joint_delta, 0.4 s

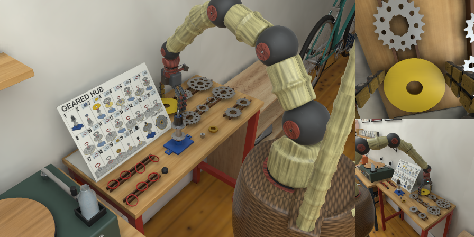R joints 32 40 29 65 0 45 -96, 621 -371 12, 0 0 -100, -90 44 0, 124. Torso joints 213. Base. Camera 55 821 919, 33 -73 -60, -91 -41 -1

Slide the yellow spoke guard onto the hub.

R503437498541500524497489 B500500500
